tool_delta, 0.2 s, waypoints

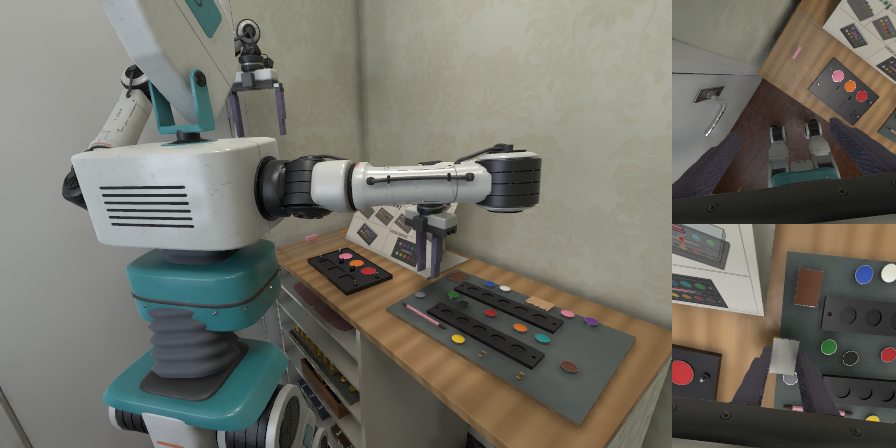R 219 416 767, 1 100 1, 55 0 -83, 35. L -227 44 997, 0 100 0, 97 0 -25, 128. Base. Camera 480, -2 33 94, 100 7 0

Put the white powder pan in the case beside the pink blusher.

R478451486500499477491 L501500500 B500500500
